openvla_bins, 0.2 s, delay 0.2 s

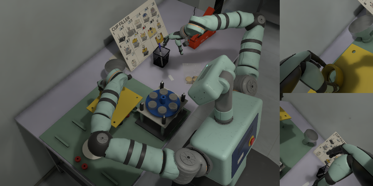R 161 -216 1328, 1 63 78, -78 -47 40, 81, tips 13 -10 103, 18 89 104, 3 90 105. L -163 1 1295, 0 62 78, 79 48 -38, 32, tips 13 -8 105, 11 -69 105, 5 -38 52. Base. Camera 1993, -1 -63 -78

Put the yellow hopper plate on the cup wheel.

128 128 128 128 128 128 255 128 128 128 128 128 128 128 128 128 165 119 128 128 128 128 56 128 128 128 128 128 128 128 128 128 128 128 128
